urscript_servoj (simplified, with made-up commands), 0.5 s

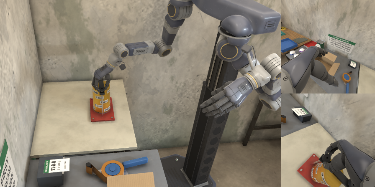R joints 79 24 -89 97 16 -60 13, 483 -240 215, 0 1 -100, 100 2 0, 24, tips 15 27 124, 24 66 125, 6 66 124, -10 43 56, -22 42 51. L joints -42 -52 126 128 100 -83 32, 277 392 552, 50 -50 -71, -78 -62 -11, 96, tips 15 12 123, 21 -106 124, 4 -106 125, -13 -107 122, -28 -104 102. Torso joints 805. Base. Camera 828 1007 1132, -34 -73 -59, -92 38 7
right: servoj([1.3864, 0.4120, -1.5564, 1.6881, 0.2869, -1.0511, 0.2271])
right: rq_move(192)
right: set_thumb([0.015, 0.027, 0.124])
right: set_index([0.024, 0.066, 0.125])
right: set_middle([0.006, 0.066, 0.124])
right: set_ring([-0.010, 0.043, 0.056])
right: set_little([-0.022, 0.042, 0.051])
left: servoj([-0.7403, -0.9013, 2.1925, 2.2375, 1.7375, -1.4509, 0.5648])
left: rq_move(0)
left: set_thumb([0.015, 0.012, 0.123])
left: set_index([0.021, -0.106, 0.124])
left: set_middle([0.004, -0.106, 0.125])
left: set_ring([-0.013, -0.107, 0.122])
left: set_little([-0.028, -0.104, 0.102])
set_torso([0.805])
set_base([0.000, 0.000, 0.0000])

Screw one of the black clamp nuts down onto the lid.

right: servoj([0.8163, 0.3436, -1.2062, 1.6003, -0.2862, -1.5216, 1.2482])
right: rq_move(232)
right: set_thumb([0.018, 0.049, 0.117])
right: set_index([0.022, 0.056, 0.122])
right: set_middle([0.006, 0.056, 0.121])
right: set_ring([-0.010, 0.044, 0.056])
right: set_little([-0.021, 0.042, 0.050])
left: servoj([-0.7413, -0.9036, 2.1948, 2.2367, 1.7399, -1.4508, 0.5662])
set_base([0.000, 0.000, 0.0002])
